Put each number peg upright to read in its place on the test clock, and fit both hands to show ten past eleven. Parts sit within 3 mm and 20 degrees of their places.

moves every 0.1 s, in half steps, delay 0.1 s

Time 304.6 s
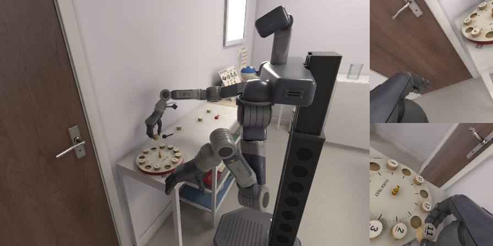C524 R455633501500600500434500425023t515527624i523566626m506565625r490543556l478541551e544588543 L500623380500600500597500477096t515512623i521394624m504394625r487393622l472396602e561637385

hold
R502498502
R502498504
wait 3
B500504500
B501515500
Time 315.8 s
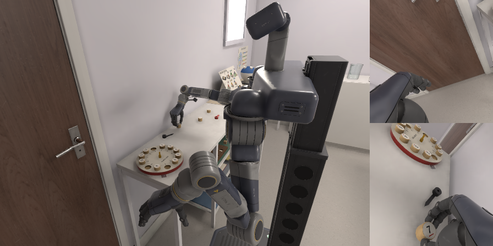C524 R486643562500600500435500424023t515528624i524568625m506565625r490540563l479539556e563593542 L484623351500600500597500478096t515512623i521394624m504394625r487393622l472396602e545637355

R497450458500524500500r500500497l501501498
R497464444500532500500r500500497l501501498
R496478436500536500500r500500497l500500498
R496490434500538500500t503532487i498483495m499484493l500500498
R496496434498538500500m499483493r500501497l500500498
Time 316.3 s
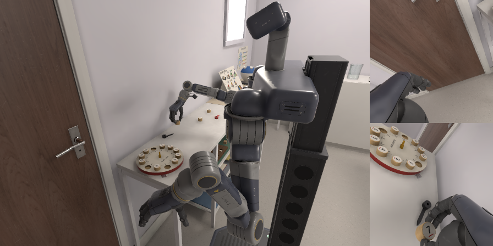C524 R484633549500600501418501443023t515528624i524567625m507565625r490540559l479540553e574597544 L484623351500600500597500478096t515512623i521394624m504394625r487393622l472396602e545637356

R496498434498538500500l500501498e528522495
R494498434500538500500t503532487
R494498434500538500500
R496498434498538500500i497483494r499501499
R496498434498538500500
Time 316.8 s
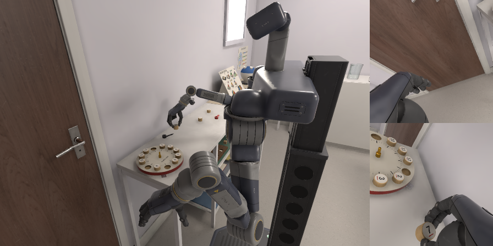C524 R483633531501600500403501476023t515528624i524567625m507565625r491541557l479541551e581603542 L484623351500600500597500478096t515512623i521394624m504394625r487393622l472396602e545637355

R494498434500538500500
R494500434500538500500r500502499
R494500434500540500500e471508489
R496500436500540500500
R496498436500538500500
